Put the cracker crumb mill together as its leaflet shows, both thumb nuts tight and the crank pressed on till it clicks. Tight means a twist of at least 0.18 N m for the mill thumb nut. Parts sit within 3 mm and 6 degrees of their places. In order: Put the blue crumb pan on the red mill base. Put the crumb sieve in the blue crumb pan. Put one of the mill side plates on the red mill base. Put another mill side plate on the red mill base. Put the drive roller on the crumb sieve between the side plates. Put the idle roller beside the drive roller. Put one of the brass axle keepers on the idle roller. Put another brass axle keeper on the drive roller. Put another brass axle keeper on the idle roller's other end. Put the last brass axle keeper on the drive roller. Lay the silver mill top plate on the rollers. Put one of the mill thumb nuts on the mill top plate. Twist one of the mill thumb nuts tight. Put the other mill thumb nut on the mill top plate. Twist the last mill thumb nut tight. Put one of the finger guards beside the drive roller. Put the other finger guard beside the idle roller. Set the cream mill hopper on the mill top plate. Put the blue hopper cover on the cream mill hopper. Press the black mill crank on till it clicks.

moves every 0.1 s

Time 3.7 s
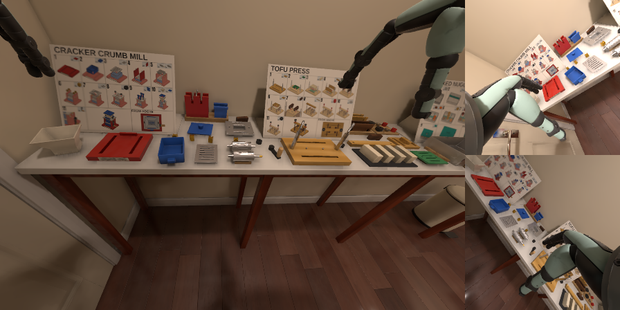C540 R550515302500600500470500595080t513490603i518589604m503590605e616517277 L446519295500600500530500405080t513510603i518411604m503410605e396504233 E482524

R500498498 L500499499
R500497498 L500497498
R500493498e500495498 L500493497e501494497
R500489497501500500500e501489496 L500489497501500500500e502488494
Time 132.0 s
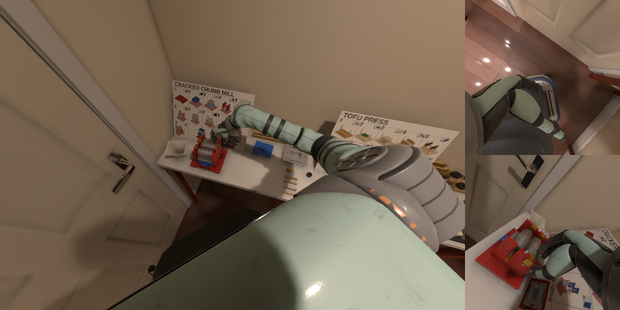C557 R490641358497600499405498532026t512520605i518558606m503559606e578601318 L437738245534551579525414544080t513510603i518411604m503410605e441626200 E471557

R548500494e539492482
R551507493500500499500e539493478
R551511492500501499500
R550513491
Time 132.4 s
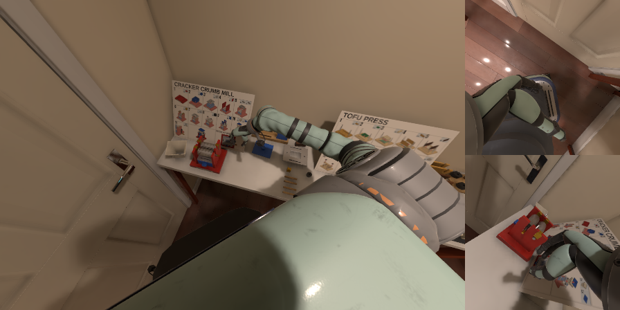C557 R508643356497600500405498532026t512520604i518558606m503559606e594597309 L437738245534551579525414544080t513510603i518411604m503410605e440626200 E471557

R550513490
R549513490500500499500
R549514489e526487473
R549514488e523488473
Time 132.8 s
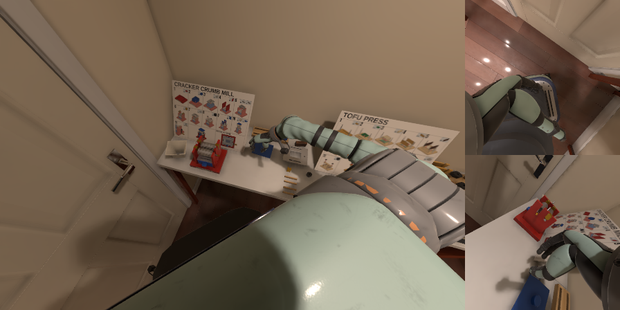C557 R534650352498600500406498533026t512520604i518558606m503559606e609591298 L437738245534551579525414544080t513510603i518411604m503410605e440626201 E471557

R548513488500500499500e521487474
R548513487e518488474
R548513486500499499500e515490474
R547513485e512493474
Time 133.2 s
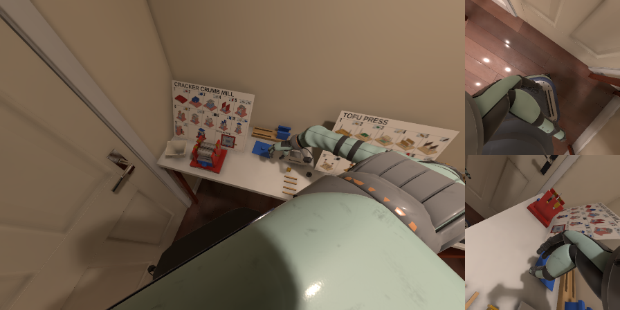C557 R555656346498600500405498532026t512520604i518558606m503559606e617585286 L437738245534551579525414544080t513510603i518411604m503410605e440626201 E471557

R542514486500499498500
R535514487
R522512491
R510510495
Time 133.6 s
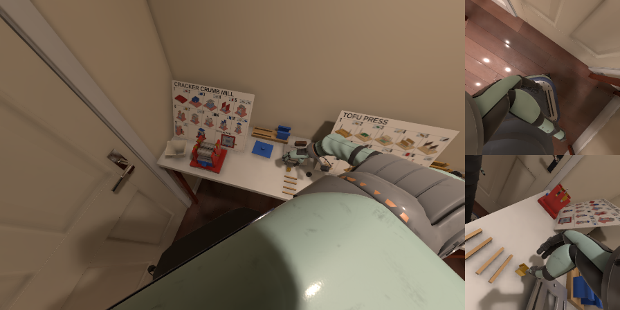C557 R571663341499600500405499532026t512520604i518558606m503559606e619585277 L437738245534551579525414544080t513510603i518411604m503410605e440626201 E471557

R503505499
hold
hold
R499498500
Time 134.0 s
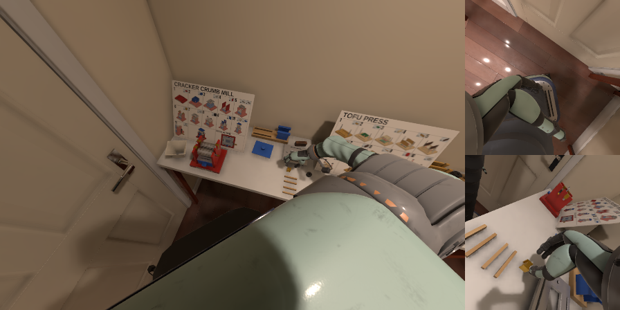C557 R572664340500600500405500531026t512520604i518558606m503559606e619586277 L437738245534551579525414544080t513510603i518411604m503410605e440626200 E471557

hold
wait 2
R498498501
hold
hold
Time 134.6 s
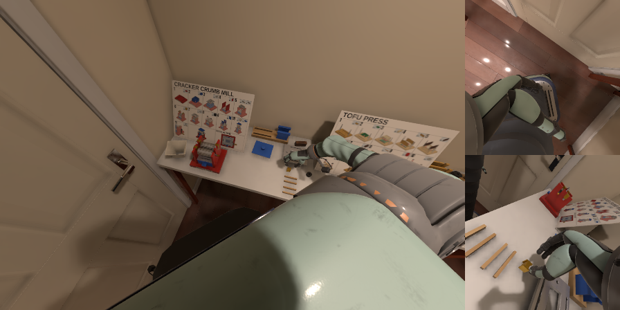C557 R572664341500600500405500531026t512520604i518558606m503559606e619586277 L437738245534551579525414544080t513510603i518411604m503410605e440626200 E471557

hold
R499504500
R499510499500499500500
R499513499
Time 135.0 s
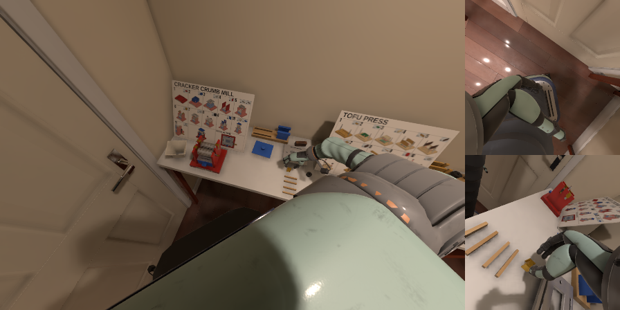C557 R572668340500600500405500531026t512520604i518558606m503559606e618588277 L437738245534551579525414544080t513510603i518411604m503410605e440626200 E471557

R499515500
R498514500
R498511500
R499506500
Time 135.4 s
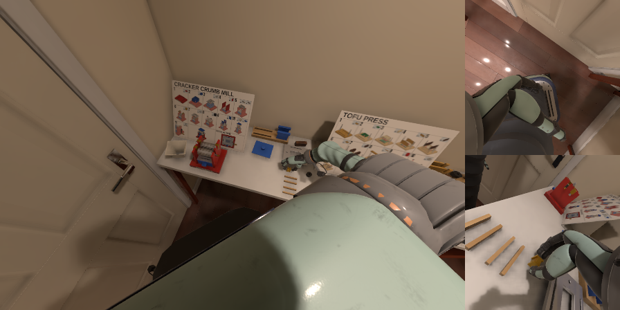C557 R572674340500600500405500531026t512520604i518558606m503559606e615593277 L437738245534551579525414544080t513510603i518411604m503410605e440626200 E471557

hold
hold
Rt500503500i500496500m500496500
Rt500505500i500494500m500494500
Rt500505500m500494500
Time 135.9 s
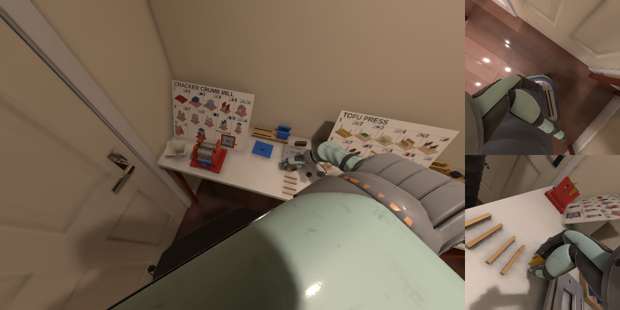C557 R572674341500600500405500531021t513522604i518555606m503556606e614593277 L437738245534551579525414544080t513510603i518411604m503410605e440626200 E471557

Rt500505500i500494500m500494500
Rt500504500i500494500m500494500
Rt500499500i499494500m500494500
Rt501506498i499496498m500498498
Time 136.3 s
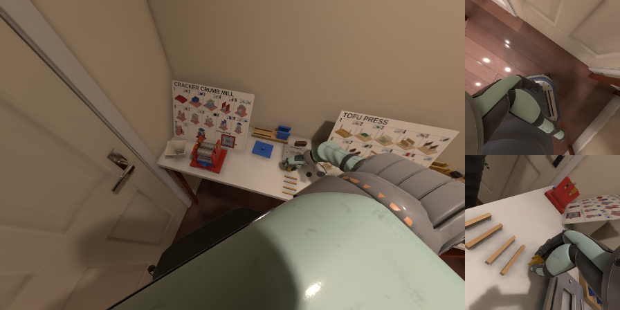C557 R572674341500600500405500531014t512524605i518550606m503550606e614593277 L437738245534551579525414544080t513510603i518411604m503410605e440626200 E471557

Rt501513496i499494497m501497498
Rt502520493i500492496m501497497
Rt502518494
R499498500i499489497m500494498
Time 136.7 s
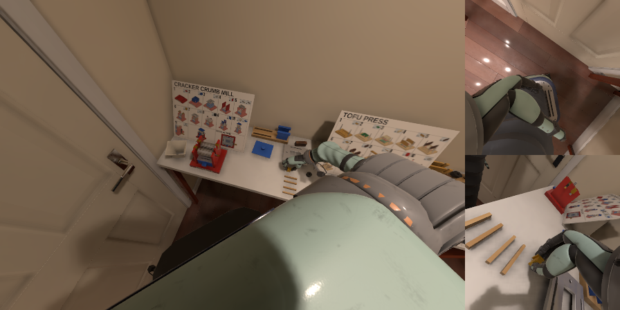C557 R572674341500600500405500531012t513526604i518551605m504551605e614593277 L437738245534551579525414544080t513510603i518411604m503410605e440626200 E471557

Rt501515495i499489496
hold
R499497500
R498493500
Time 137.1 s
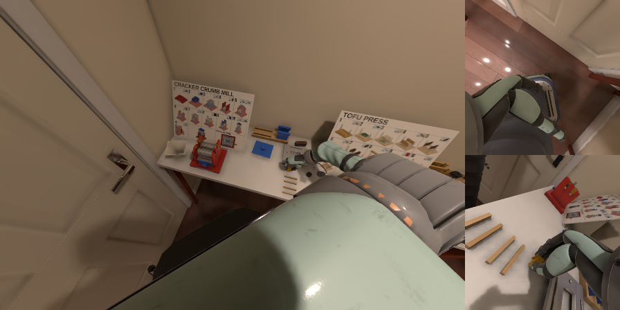C557 R572674341500600500405500531012t513526604i518550605m503551606e615593277 L437738245534551579525414544080t513510603i518411604m503410605e440626200 E471557

R495487500
R483481501
R470478503
R459478505
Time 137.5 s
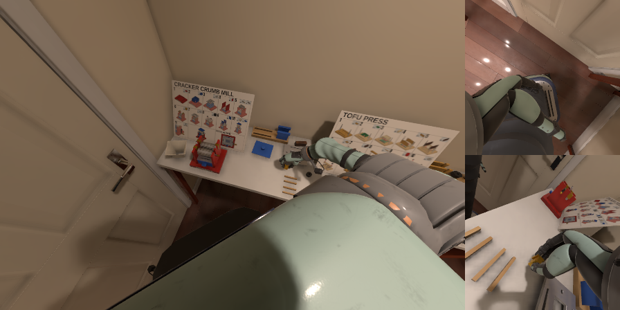C557 R567668341500600500405500531012t513526604i518550605m503551606e616589280 L437738245534551579525414544080t513510603i518411604m503410605e440626200 E471557

R452480505500499500500
R450481505
R450482505
R450482505499499501500e483513521
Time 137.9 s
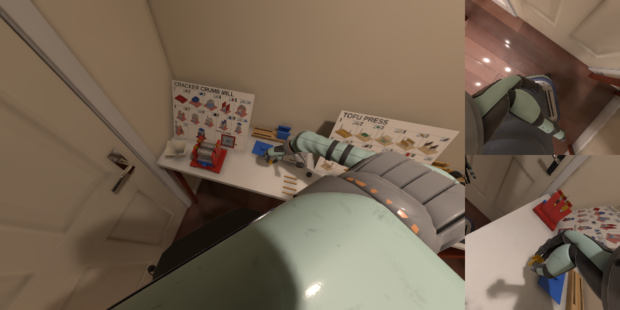C557 R544659343501600501405500530012t513526604i518550605m503551606e613590289 L437738245534551579525414544080t513510603i518411604m503410605e440626200 E471557

R450482505e479516521
R449482505e477516522
R450482505e474515523
R450482505501499500500e471514524
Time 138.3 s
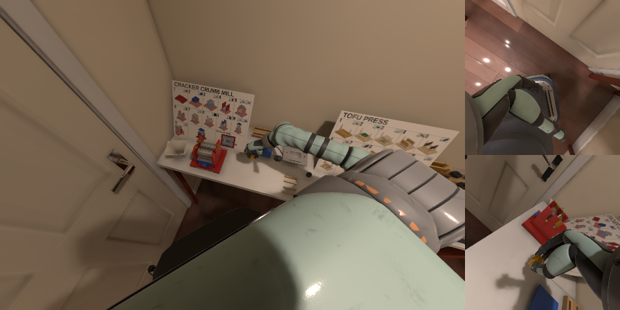C557 R522652346500600500404500529012t513526604i518550605m503551606e602597299 L437738245534551579525414544080t513510603i518411604m503410605e440626201 E471557

R450481505e468513524
R450481505e466512524
R451482504500499501500e463510524
R453483504
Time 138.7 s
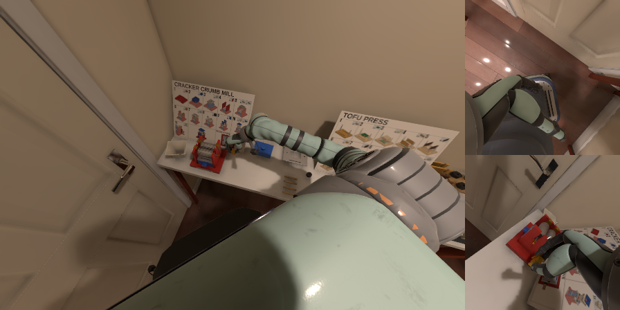C557 R500645348500600500404500528012t513526604i518550605m503551606e587603310 L437738245534551579525414544080t513510603i518411604m503410605e441626201 E471557

R456485504
R462489503
R470494502
R480500501
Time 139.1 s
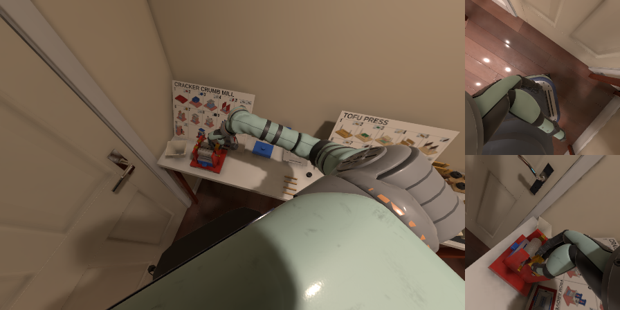C557 R483641349500600500404500527012t513526604i518550605m503551606e573604317 L437738245534551579525414545080t513510603i518411604m503410605e441626201 E471557

R489504501
R496503500
hold
hold
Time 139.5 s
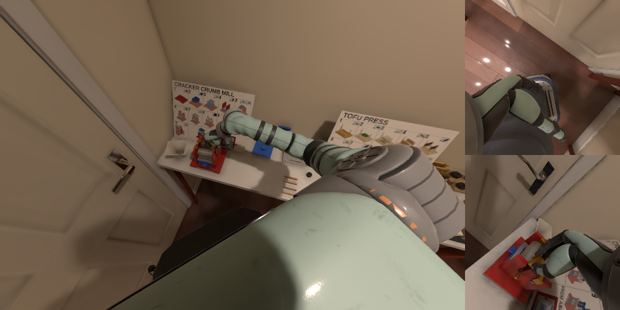C557 R480642350500600500404500527012t513526604i518550605m503551606e570605317 L437738245534551579525414544080t513510603i518411604m503410605e441626201 E471557

R500498499500499500500
hold
hold
hold
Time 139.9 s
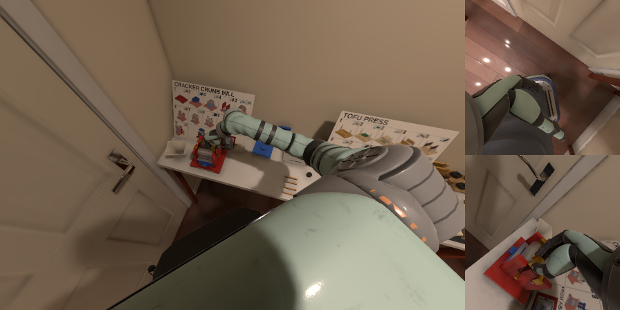C557 R480642350500600500404500527012t513526604i518550605m503551606e570605317 L437738245534551579525414544080t513510603i518411604m503410605e441626201 E471557

Rm500493496
R501499499
hold
R501498499
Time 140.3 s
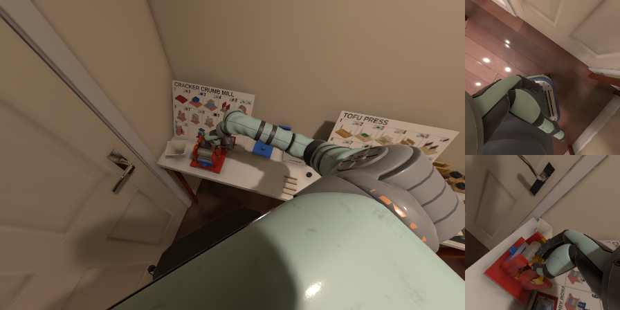C557 R480642350500600500404500527012t513526604i518550605m503550605e570605317 L437738245534551579525414544080t513510603i518411604m503410605e441626201 E471557

hold
hold
R501501499500500502500
R502503500499500503500
R501503500499500502500
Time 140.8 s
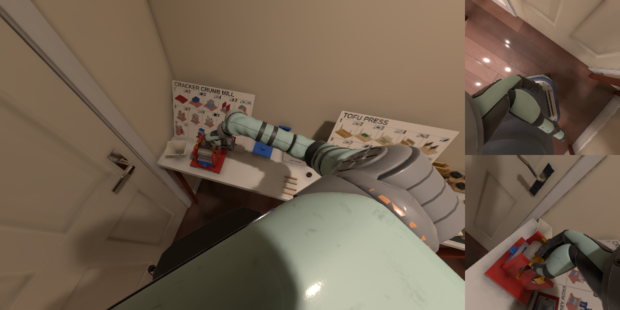C557 R480643350497600499404498527012t513526604i518550605m503550605e571606316 L437738245534551579525414544080t513510603i518411604m503410605e441626201 E471557

R500503499
R500503499
R500502499
R500502499
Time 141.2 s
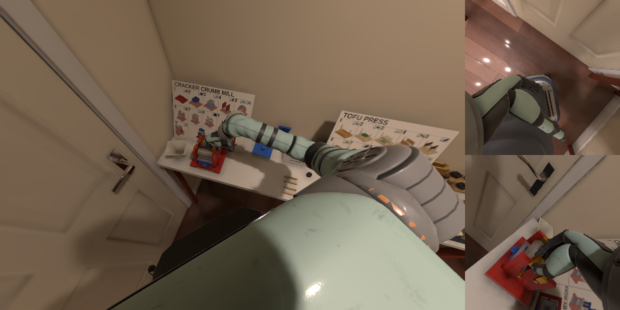C557 R480645350497600499404497527012t513526604i518550605m503550605e571606316 L437738245534551579525414544080t513510603i518411604m503410605e441626201 E471557

hold
R501500500
hold
hold
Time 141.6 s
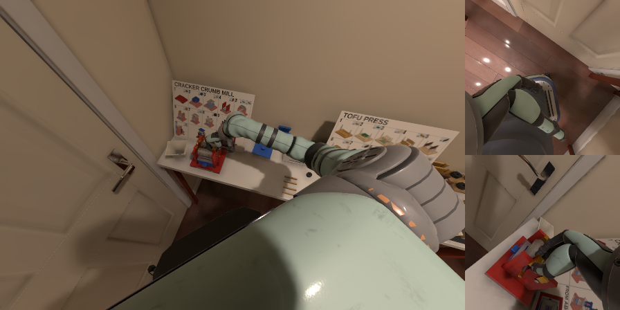C557 R481646350497600499404497527012t513526604i518550605m503550605e571606315 L437738245534551579525414544080t513510603i518411604m503410605e441626201 E471557

R500498499
R500499499m501494498
R500502499
R500506499
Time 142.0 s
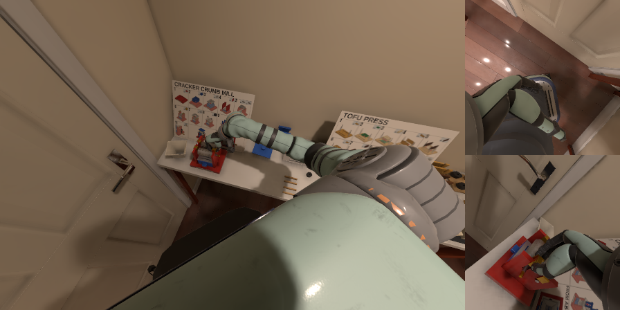C557 R480646350497600499404497527012t513526604i518550605m504551605e571607315 L437738245534551579525414544080t513510603i518411604m503410605e441626201 E471557

R500508499
R500508499
R500505499
R500503499500500501500t501512497i499492497m500495498
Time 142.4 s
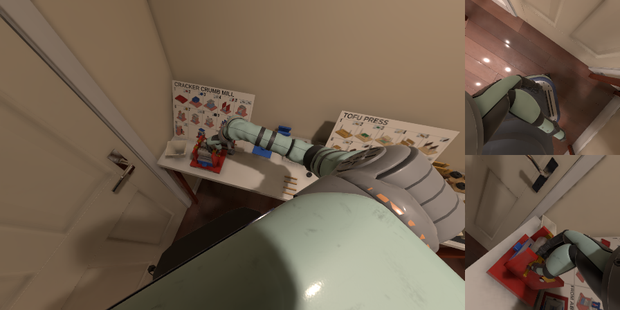C557 R480650350497600499404497527012t513526604i518550605m504551605e570608314 L437738245534551579525414544080t513510603i518411604m503410605e441626201 E471557

Rt500504499i500497499m500498499
Rt500499500i500501500m500501500
Rt500499500i500502500m500502500
Rt500499500i500502500m500503500
Rt500498500i500502500
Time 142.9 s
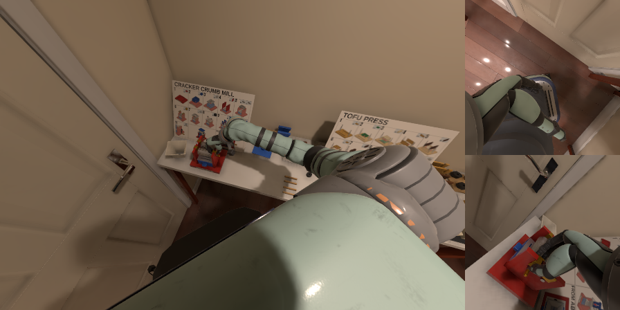C557 R480651350496600499404496527016t512523604i518552605m504552605e570608314 L437738245534551579525414544080t513510603i518411604m503410605e441626201 E471557

Rt500495500i500507500m500507501
Rt500496500i500507500m500507501
Rt500498500i500507500m500508500
Rt500501500i500502500m500506500
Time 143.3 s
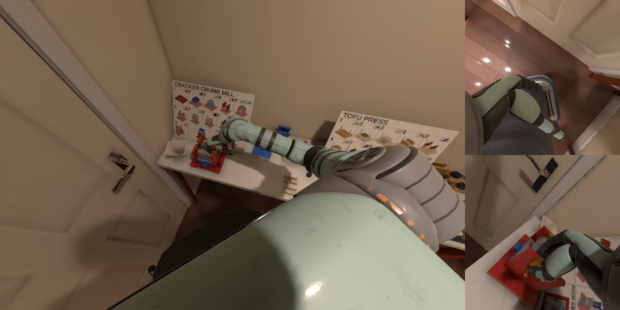C557 R480651350496600499404496527027t512520604i518559605m504559605e570608314 L437738245534551579525414544080t513510603i518411604m503410605e441626201 E471557

hold
Ri500499500
Ri499499500
Ri499498500m500500501
Rm500499501
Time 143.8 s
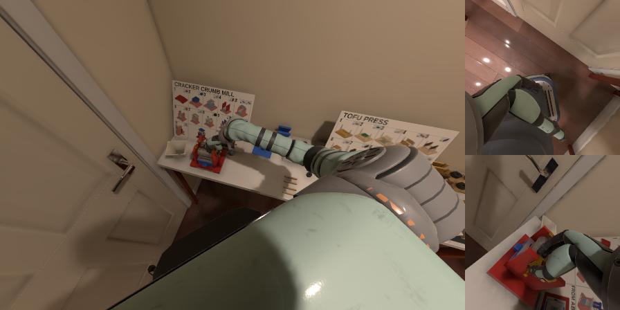C557 R480651350496600499404496527026t512521604i517558605m504561605e570608314 L437738245534551579525414544080t513510603i518411604m503410605e441626201 E471557

R500498500
R501494500m500498500
R501487499t500496500i500504500m500502500
R504478498500502500500t500491500i500510500m500507500e505497502
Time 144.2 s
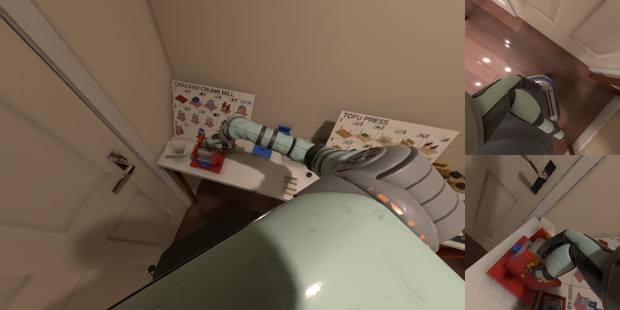C557 R481648350496600499404496527026t512520604i517558605m504560606e571607314 L437738245534551579525414544080t513510603i518411604m503410605e441626201 E471557

R510473497500506500500
R520478496500511499500
R530486494500515499500
R536494495500518500500
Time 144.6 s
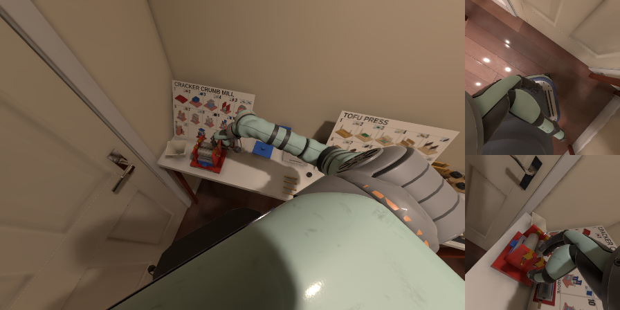C557 R491639348496600500411497545042t512512604i517567605m503567606e579606312 L437738245534551579525414544080t513510603i518411604m503410605e441626200 E471557

R538500496500518500500
R540505497500518499500
R541508498500518499500e524503470
R541510499500518499500
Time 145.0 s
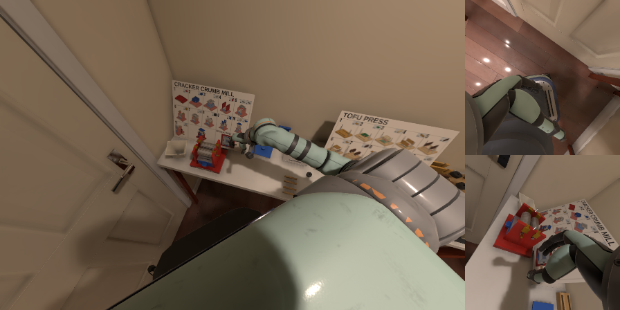C557 R507641347497600501424497565042t512512604i517567605m503567606e591607300 L437738245534551579525414544080t513510603i518411604m503410605e440626200 E471557

R542511500500518499500
R543512501500518499500
R543513502500518499500
R544514502500518499500
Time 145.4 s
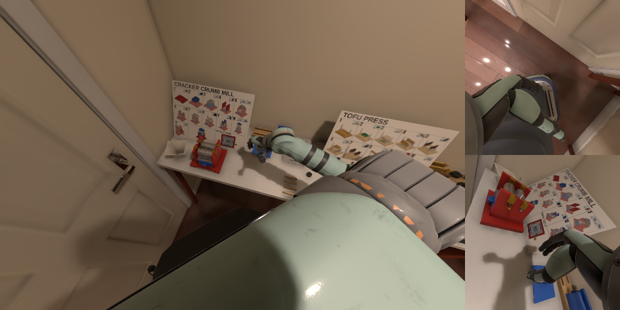C557 R528647348497600501448498585042t512512604i517567605m503567606e601606286 L437738245534551579525414544080t513510603i518411604m503410605e440626200 E471557

R544514503499518499500
R544514503499518499500
R543513504500518499500
R543513505500518498500
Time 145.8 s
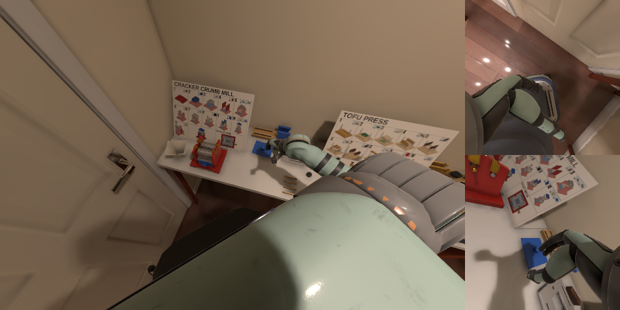C557 R548654350498600501474499596042t512512604i517567605m503567606e606604275 L437738245534551579525414544080t513510603i518411604m503410605e440626200 E471557

R542513505500518498500
R542513505500519499500
R541512505500519499500
R539512505500518499500
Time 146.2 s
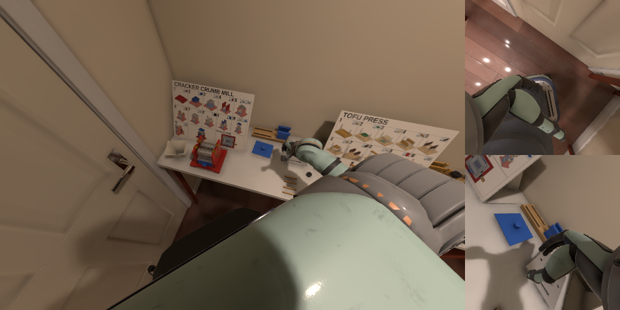C557 R567659352499600501501499600042t512512604i517567605m503567606e606605267 L437738245534551579525414544080t513510603i518411604m503410605e440626201 E471557

R538512505500518499500
R534511505500516499500
R528510504499514499500
R518509502499510500500
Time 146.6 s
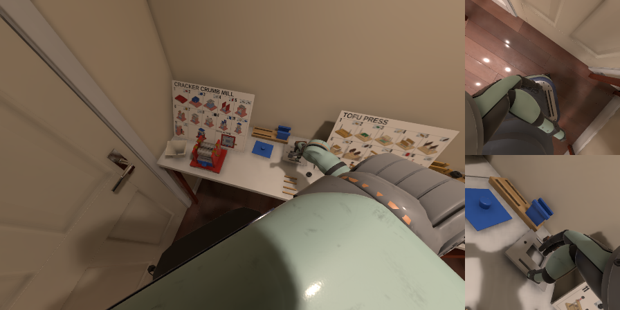C557 R581664354500600500524500597042t512512604i517567605m503567606e604607264 L437738245534551579525414544080t513510603i518411604m503410605e440626201 E471557

R508508501500506500500
R503504501
R500500501
hold
hold
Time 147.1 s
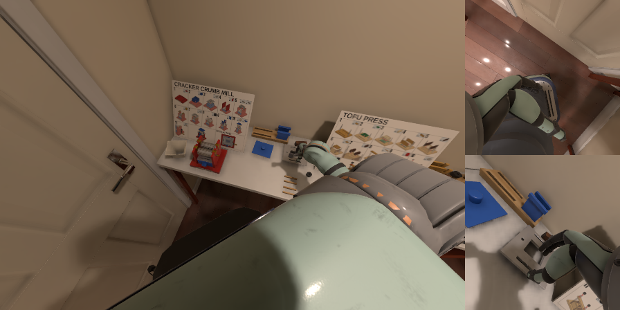C557 R583666354500600500528500596042t512512604i517567605m503567606e602608264 L437738245534551579525414544080t513510603i518411604m503410605e440626201 E471557

hold
hold
hold
R498499501
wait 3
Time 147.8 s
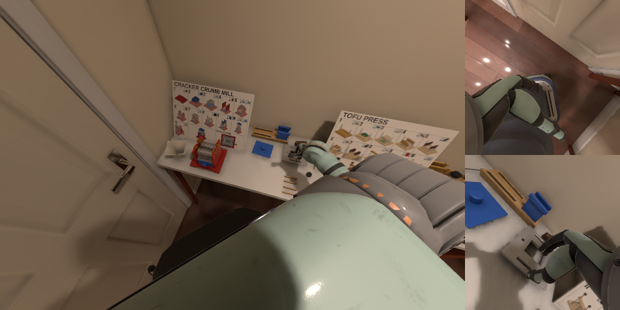C557 R583667355500600500528500596042t512512604i517567605m503567606e602608264 L437738245534551579525414544080t513510603i518411604m503410605e440626200 E471557

R499503500
R499509500500500499500
R499513500
R499515499
